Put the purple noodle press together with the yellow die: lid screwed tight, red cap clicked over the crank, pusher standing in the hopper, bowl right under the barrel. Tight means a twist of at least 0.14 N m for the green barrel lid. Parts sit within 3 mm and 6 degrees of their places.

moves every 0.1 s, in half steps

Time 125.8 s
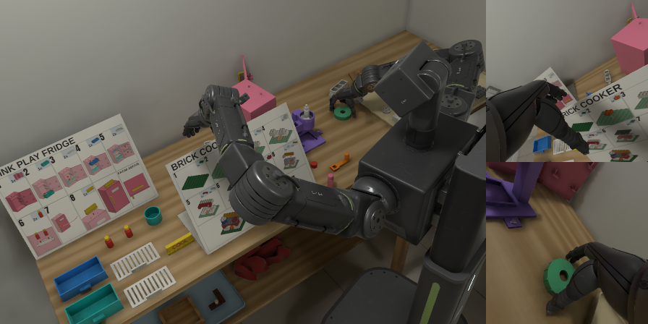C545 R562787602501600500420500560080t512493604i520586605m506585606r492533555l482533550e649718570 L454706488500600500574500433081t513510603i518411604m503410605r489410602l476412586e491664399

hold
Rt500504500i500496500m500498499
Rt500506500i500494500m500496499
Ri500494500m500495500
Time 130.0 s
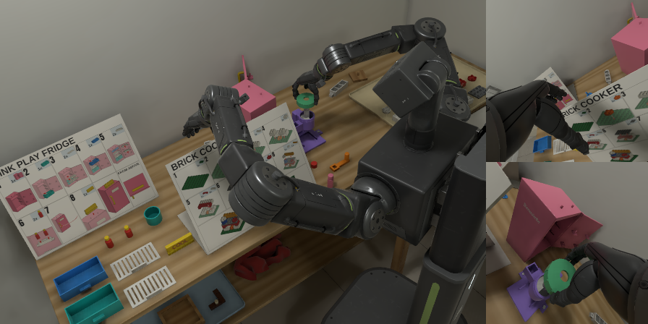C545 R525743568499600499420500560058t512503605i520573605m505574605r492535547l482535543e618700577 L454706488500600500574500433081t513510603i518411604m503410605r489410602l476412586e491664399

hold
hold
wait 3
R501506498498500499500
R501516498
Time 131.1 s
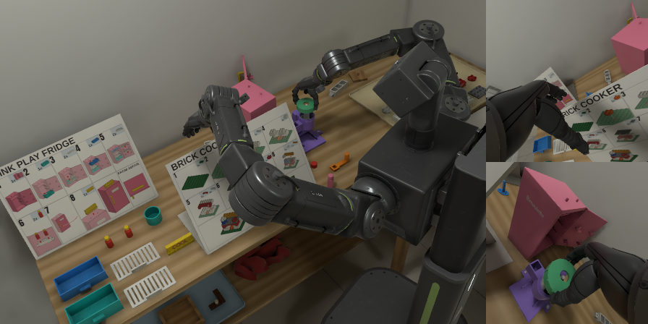C545 R525749568499600498420501560058t512503605i520573605m505574605r492535547l482535543e618703578 L454706488500600500574500433081t513510603i518411604m503410605r489410602l476412586e491664399

R503538499
R501532498
R501528498e497504501
R503526499
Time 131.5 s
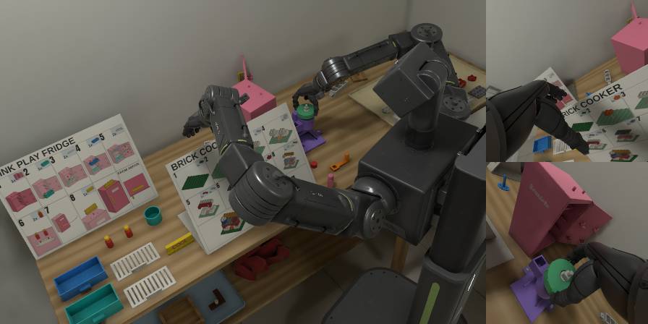C545 R525755568499600498420500560058t512503605i520573605m505574605r492535547l482535543e617705578 L454706488500600500574500433081t513510603i518411604m503410605r489410602l476412586e491664399

R503522499
R503516499
R503510499
hold
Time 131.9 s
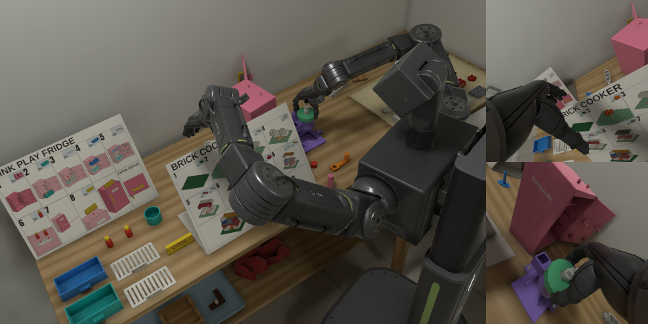C545 R525758568499600498420500560058t512503605i520573605m505574605r492535547l482535543e617706578 L454706488500600500574500433081t513510603i518411604m503410605r489410602l476412586e491664399

hold
hold
hold
R501500498499540497500e466484499
R501500498499576497500t501512500i500494500m500495500r500501500e435452492
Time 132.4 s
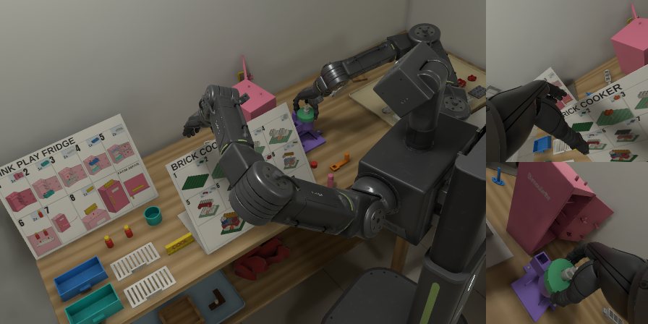C545 R526758568499600497427501568058t512504605i520574605m505574605r492535547l482535543e616705578 L454706488500600500574500433081t513510603i518411604m503410605r489410602l476412586e491664399

R501500498499578497500t500504500i500498500m500498500e432444489
R502498501501554498500t501499500i499500500m500501500r500499500
R502498501503528499500t501498500i500501500r500499500
Rt501498500i500502500m500502500e485484495
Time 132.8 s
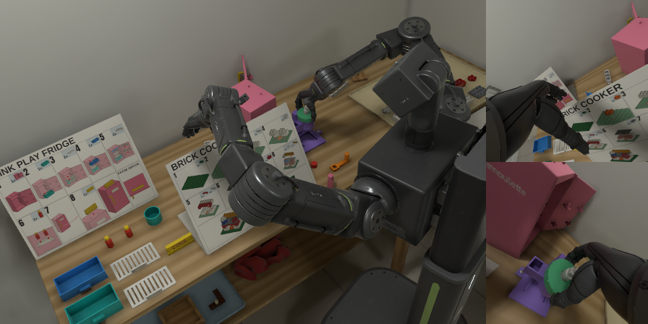C545 R526758569499600498450502587061t511501604i520575605m505576605r492535547l482535543e608699577 L454706488500600500574500433081t513510603i518411604m503410605r489410602l476412586e491664399

R503498499t501498500i500502500m500502500
R503498497503500499500t501495500i500506500m500506500r500500501l500500501e491482495
R501498496503500499500t501495500i500506500m500506500r500500503l501498502e489480494
R501498498503494497500r499501504l500498504e494476494
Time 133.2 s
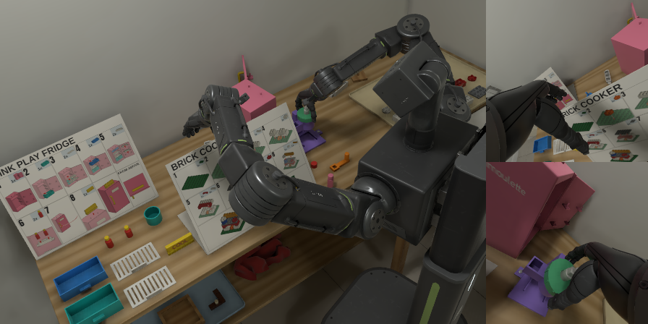C545 R526758568500600499451501587072t512496604i520581605m506582605r492534549l482534544e607696576 L454706488500600500574500433081t513510603i518411604m503410605r489410602l476412586e491664399

R503500499503460499500r500499505l500499503e522486497
R503498499503422499500r500499503
R504498499500392500500r500500502l500500501
R504498499499380502500r500500502l500500501
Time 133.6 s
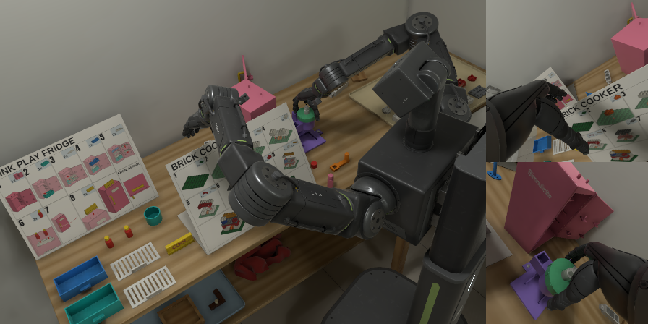C545 R526758568502600500424502565074t512496604i520582605m505582605r492534553l482533547e613695576 L454706488500600500574500433081t513510603i518411604m503410605r489410602l476412586e491664399

R502498501499376502500l500500501
R502498501499376504500r500500502l501500501
R499496502499376504500l501500501
R499494504498376506500r500500501l500500501
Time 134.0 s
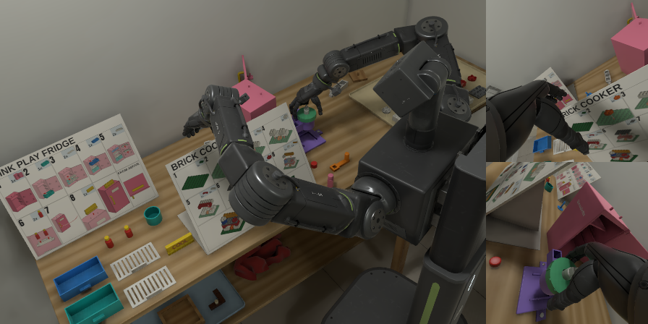C545 R526758568503600501400503492074t512496604i520582605m505582605r492534555l482533548e621699577 L454706488500600500574500433081t513510603i518411604m503410605r489410602l476412586e491664399

R499496502498376506500l500500501
R498496499496374505500l500500501
R499496497497374503500l500500501e422526505
R499496496495378502500t500503500i500497500m500496500
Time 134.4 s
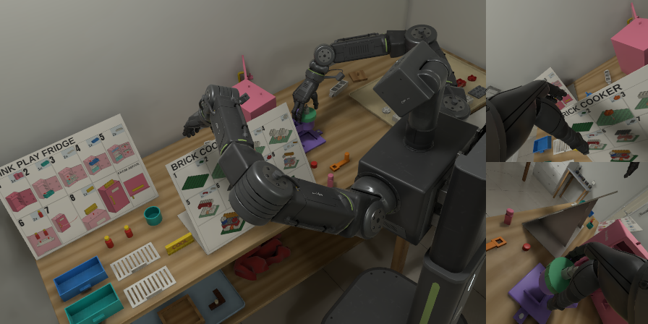C545 R526758569501600501430502429074t512496604i520582605m505582605r492534555l482533549e614706578 L454706488500600500574500433081t513510603i518411604m503410605r489410602l476412586e491664399

R499496496497408503500t500505500i500495500m500494500
R499498496497444501500t500505500i500495500
R501498496500478500500t500505500i500495500m500494500
R503498499500506500500t500505500i500495500m500495500
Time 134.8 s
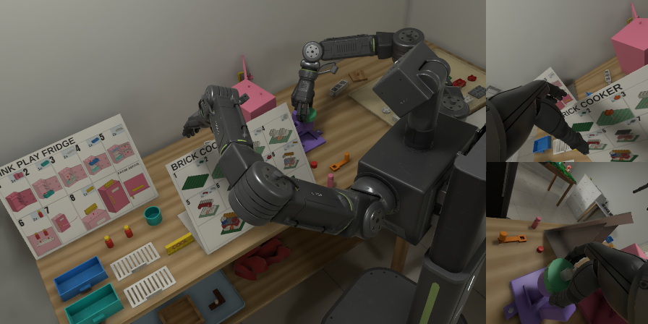C545 R526758568500600500456500410061t513502604i520576605m505575605r492534555l482533550e606708578 L454706488500600500574500433081t513510603i518411604m503410605r489410602l476412586e491664399

R503500499501544498500t500505500i500495500m500495500e534488501
R503500499501582498500t500503500i500499500m500499500
R504500499500608500500t501508500i499497500m500496500r500500499l501500499
R504498501499618502500t501513500i499494500m500494500r500500497l501500498e574462494
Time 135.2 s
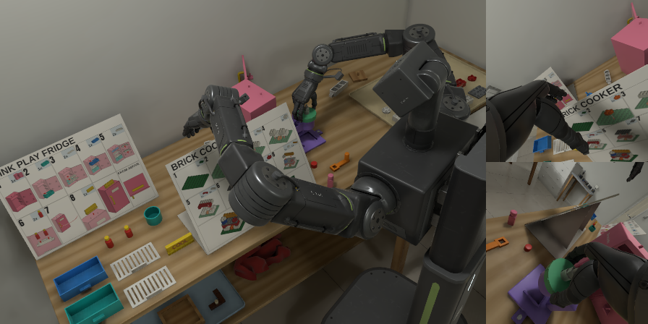C545 R526758568502600501422502438059t512504604i520575605m506575605r492534555l482533549e613706578 L454706488500600500574500433081t513510603i518411604m503410605r489410602l476412586e491664399

R503498499501622503500t501514500i499493500m500493499
R503498499499622502500i499492500m499492499l500500498
R503498497499622502500r500500498l500500498
R501500496499622504500r500500498
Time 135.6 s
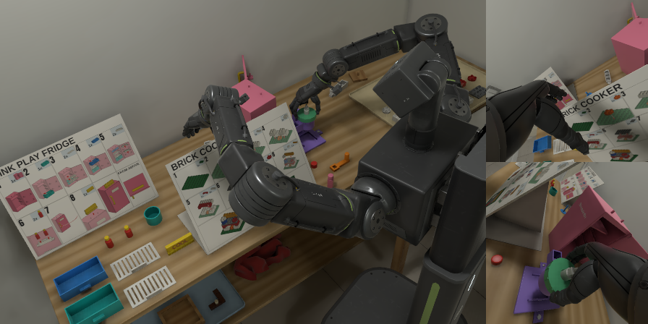C545 R526758568502600500400502503058t513505605i520575605m505575605r492534552l482533546e620697576 L454706488500600500574500433081t513510603i518411604m503410605r489410602l476412586e491664399

R501500498501622503500m500492500r500500498l501501498
R501498498503624503500
R501498498503624503500t501512500r500500498l500500498
R501498498503618503500t501509500i500494500m500494499l500500499e415476489
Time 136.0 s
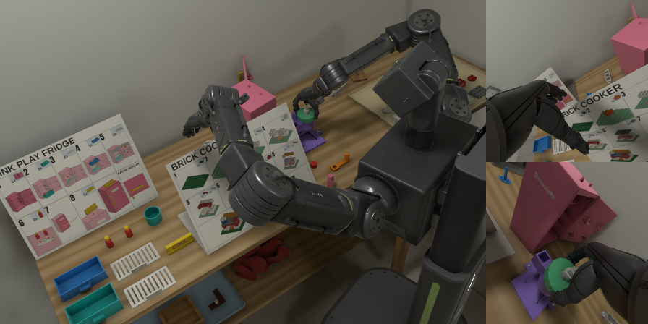C545 R526758568501600499425502566058t513504605i520575605m505575605r492534550l482534544e614692575 L454706488500600500574500433081t513510603i518411604m503410605r489410602l476412586e491664399

R501498498503590503500t500503500i500498500m500498500r499500500
R503498499502550501500t499500500i500501500m500501500r500500501l500500501
R503498499502488501500t500499500i500502500m500502500
R503500499500432500500t500499500i500502500m500502500e550512507
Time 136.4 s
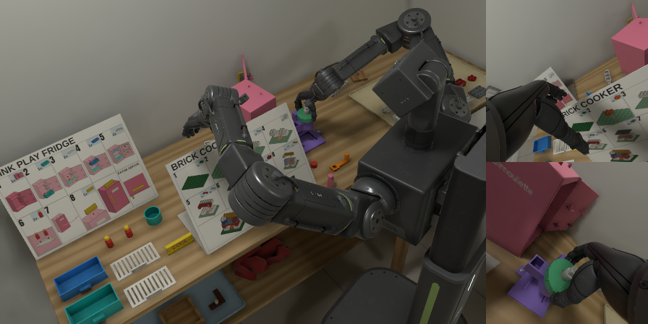C545 R526758568501600500441501581062t512502604i520577605m505577605r492534550l482534545e607690574 L454706488500600500574500433081t513510603i518411604m503410605r489410602l476412586e491664399

R503500499500396500500t501498500i500503500m500503500
R504498501500380500500t500494500i500506500m500506500r500500501l500500501
R502496501499376502500t500494500m500506500r500500503l500499503e562540509
R501496503499376504500m500503500
